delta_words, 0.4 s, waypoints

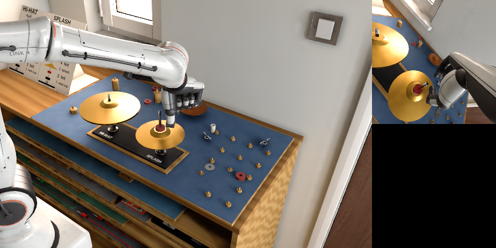R -21 615 899, 0 100 3, 25 -3 97, 19, tips 24 38 155, 24 94 156, 9 63 94, -14 59 84, -31 58 76. Base. Camera 752, 1 58 82, 100 -2 0

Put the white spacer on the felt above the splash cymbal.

R right 66 down 3 away 51 cw 24 open 1t500500500i500501500m500499510r500500508l501499505 B500500500
